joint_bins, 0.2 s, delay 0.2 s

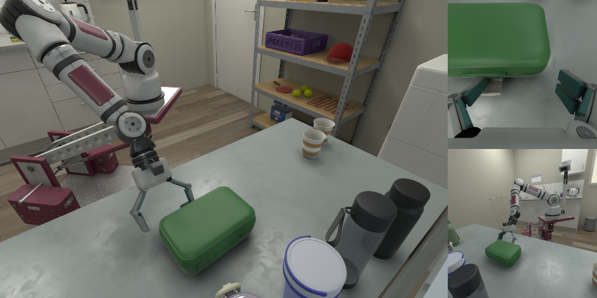R joints 106 60 51 112 46 -22 88, 608 -553 778, 46 -46 -76, -70 -71 0, 120. Torso joints 324. Camera 801 -930 1264, -12 81 -57, 99 14 -1

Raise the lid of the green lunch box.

128 118 129 127 135 135 128 255 128
